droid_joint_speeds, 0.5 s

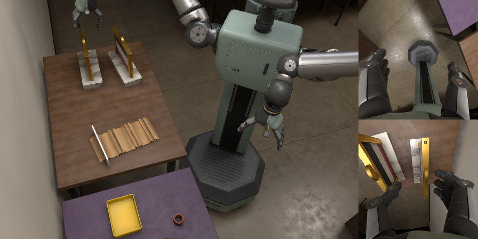R joints 33 140 -62 83 -72 40 104, 104 -770 300, 6 -7 -100, 63 -77 9, 70, tips 0 -45 145, 23 43 147, 0 43 147, -23 43 147. L joints 142 30 -112 126 -69 39 -86, 394 114 281, 0 0 -100, 0 -100 0, 126, tips 0 76 145, 23 -74 147, 0 -74 147, -23 -74 147. Torso joints 661. Base. Camera 1144 39 1195, -60 -19 -78, -36 93 5

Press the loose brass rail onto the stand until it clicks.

done
